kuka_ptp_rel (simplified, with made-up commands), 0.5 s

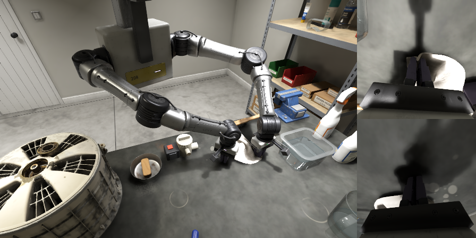R joints 78 -15 -117 53 96 -64 134, 517 155 795, 0 0 -100, -90 -43 0, 5. L joints 81 40 -114 76 91 -59 32, 585 309 797, 0 0 -100, -9 -100 0, 6. Torso joints 335. Base. Camera 870 -283 1468, -68 39 -63, 53 85 -5

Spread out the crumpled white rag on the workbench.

R: PTP_REL {A1 5.35, A2 2.95, A3 2.12, A4 11.43, A5 -1.07, A6 -1.87, A7 -6.88}
R: GRIP(0.0)
L: PTP_REL {A1 4.51, A2 5.58, A3 0.09, A4 10.16, A5 -1.85, A6 -3.55, A7 0.15}
L: GRIP(4.8)
